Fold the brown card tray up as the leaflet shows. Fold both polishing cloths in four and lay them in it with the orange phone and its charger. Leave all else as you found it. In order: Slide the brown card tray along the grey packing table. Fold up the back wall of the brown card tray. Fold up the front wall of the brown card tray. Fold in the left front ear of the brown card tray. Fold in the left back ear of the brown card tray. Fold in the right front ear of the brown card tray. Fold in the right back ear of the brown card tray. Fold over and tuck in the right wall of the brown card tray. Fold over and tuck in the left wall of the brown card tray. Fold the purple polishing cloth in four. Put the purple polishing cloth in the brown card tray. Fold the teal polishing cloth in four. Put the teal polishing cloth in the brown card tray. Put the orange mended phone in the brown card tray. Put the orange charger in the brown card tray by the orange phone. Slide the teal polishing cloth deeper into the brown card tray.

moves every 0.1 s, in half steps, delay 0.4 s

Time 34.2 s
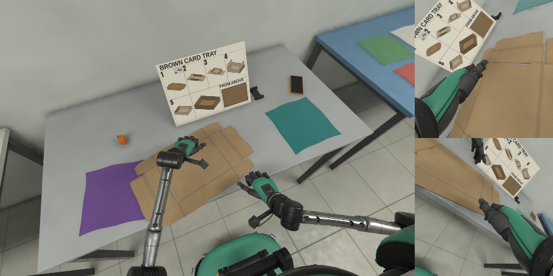C559 R538687306496599510465490593000t564595580i523580605m505584611r487579605l468569591e634645266 L475680342500600500478500402000t563403579i523411609m505402617r485400614l465407599e455646237

Rt502498501i500501502 Lr500501500
Rt511480513i499506511m500503503r500501502l500500501
Rt507449532i498516518m500508507r500507509l501505507
Rt480421542i498521515m500514511r501518514l503517514
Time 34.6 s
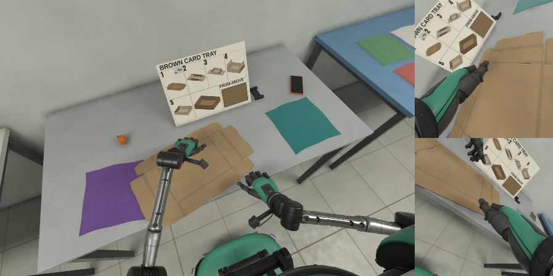C559 R538687306496599510465490593000t564595580i523580605m505584611r487579605l468569591e634645266 L475680342500600500478500402000t564404580i523419605m505415612r487421605l468430592e455646237

Rt443414531i498514508m499518511r501521512l503533510
Rt445440514r501517507l502531501
Rt465467499i500503500m499507502l502516497
Rt487488496m500502500r500504501
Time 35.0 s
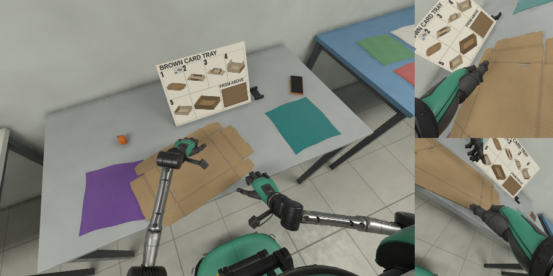C559 R538687306496599510465490593030t572550610i522597623m505593619r487587615l469576599e634645266 L475680342500600500478500402000t564404580i523420605m505416611r487422606l469431591e455646237

Rt496495498r500503500
Rl501499501
R498500499500498500500t499508501i500497501m500496500r500497500l500498501 L499500502
R493498495498486499500t499515502i500491501m500491500r500490500l500494503 L498502512500494500500
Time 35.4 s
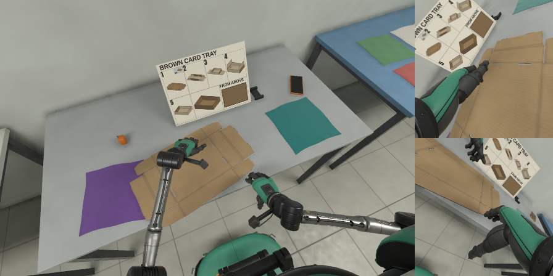C559 R538687306496599510465490593096t517490624i521605624m504606625r488605622l471604602e634645266 L475680342500600500478500402000t564404580i523420605m505416611r487422606l469431591e455646237

R488498493499474497500t500517501i500489501m500488500r500489500l500492504 L494504521499488502500
R486496493499470497500t500513500i500488500m500488500r500489500e511480523 L493506525499486502500
R484498492499468497500t500512500i500489500m500488500r500489500l500493503 L493506525500486500500
R483496494498468499500t500507500i500489500m500488500r500489500l500490503 L492506527502486501500
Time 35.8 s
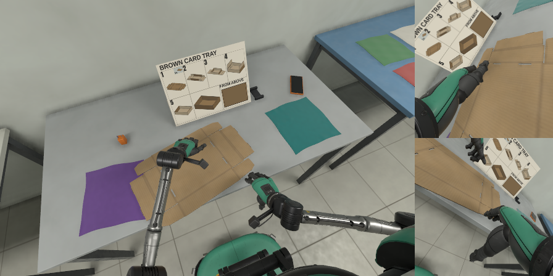C559 R538687305496600509462490592092t515496624i521602625m504602625r488602622l472601604e634644267 L475680343501600500479500402000t564404580i523420605m505416611r487422606l469432591e456646238

R484498492496468499500t500508500i500488500m500488500r500489500l500488502 L490506526502484501500
R484496492496468499500t500507500i500499500m500499500r500495500l500493501 L493506525500486500500
R484496492499468497500t501522496i500493499m500498499r500497500l500496500 L491504524500486500500
R484496492499468497500t500501500i500497500m500497500r500496500l500496500 L492506527500486500500
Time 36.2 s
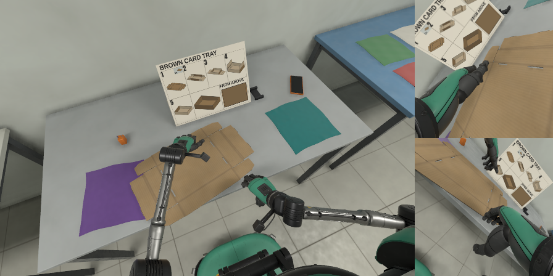C559 R534686304496600508442492581061t515511624i521586626m504587625r488588622l472592608e636641271 L473681349500600500489500401000t564404580i523420605m505416611r487422606l469432591e458645242

R484496492497468497500t501510498i500490499m500493499 L492506527502484501500e502486522
R484496492496470499500t499490502i500499501m500497501 L492506527501484503500e500484523
R484498492496470499500i500501500 L489506524499486502500e501484522
R484498492498468499500 L492506527500486500500e509486522
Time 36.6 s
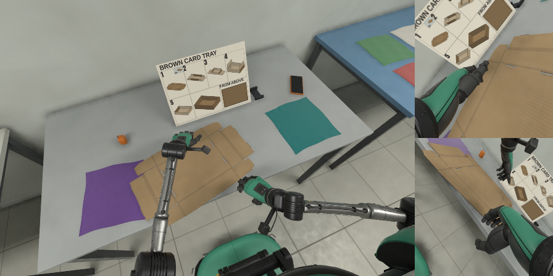C559 R531686302497600506425494566039t516526623i521578625m504581625r488581622l472583609e637638275 L472683354500600499500499400000t564404580i523420605m505416611r487422606l469432591e461643246

R484496492499468497500t500496500 L492504527502486501500e512486524
R484496492497468497500 L493506525500486500500
R484494492496468499500 L491504524500486500500
R485496490496468499500 L490506526500484500500
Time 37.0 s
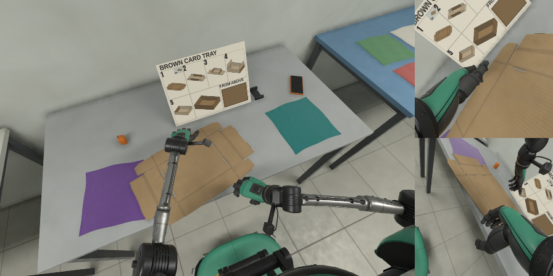C559 R528686300497600503412496548046t515517625i521577625m504578626r488578622l472580609e636636280 L470684359500600499510500401000t564404580i523420605m505416611r487422606l469432591e462640251

R484496492498470499500 L492506527502484501500
R482496491499468497500 L492506527502486501500
R484498492499472497500 L492508523501488503500
R491498495498482499500 L494516517499492502500
